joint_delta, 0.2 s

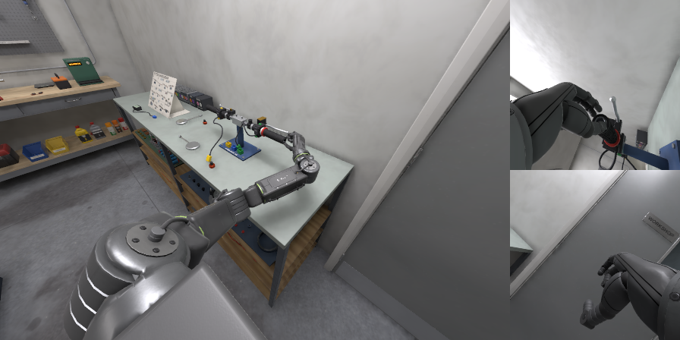R joints 19 102 -28 136 3 -26 95, 491 -294 240, 62 17 -77, 74 19 64, 31, tips 12 9 91, 13 69 91, 5 36 62, -8 34 55, -18 32 50. L joints 46 25 -38 68 -56 -74 42, 686 400 172, 19 94 -29, -73 -6 -68, 16, tips 13 -25 105, 20 -54 106, 6 -53 104, -8 -34 55, -18 -33 50. Torso joints 731. Base. Head 43 40. Camera 116 54 551, 56 53 -64, 69 -73 0

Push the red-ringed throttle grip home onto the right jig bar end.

R492499512503510494491499t500500500i500500500m500500500l500500500 L493503525494493519500499t500500500i500500500m500501501r500500500l501500499
